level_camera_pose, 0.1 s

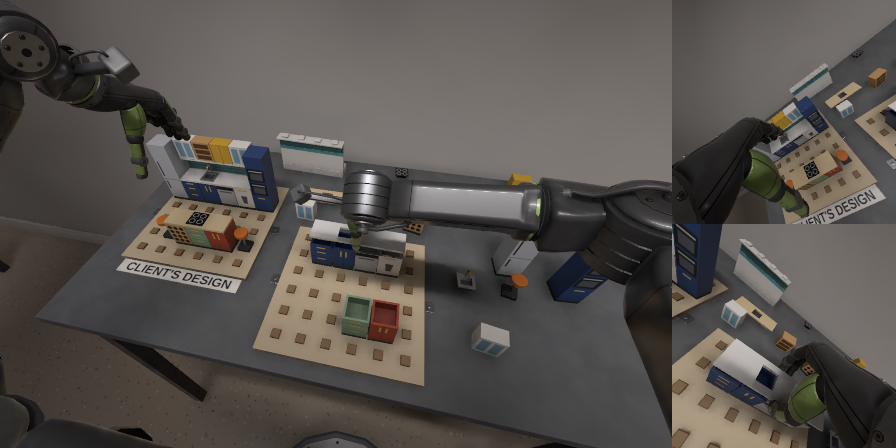R 48 462 400, 0 100 0, 21 0 98, 44, tips 15 17 124, 23 76 125, 6 76 125, -10 43 56, -22 42 51. L -295 283 431, 0 100 -1, -19 -1 -98, 96, tips 15 12 123, 21 -106 124, 4 -106 125, -13 -107 122, -28 -104 102. Base. Head 12 47. Camera 579, 0 73 68, 100 0 0
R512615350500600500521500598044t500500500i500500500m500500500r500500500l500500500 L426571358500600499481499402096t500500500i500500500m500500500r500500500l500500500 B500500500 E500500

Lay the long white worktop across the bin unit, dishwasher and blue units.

R512616350500600500521500598029t501517497i499491499m500490498r500499500l501500501
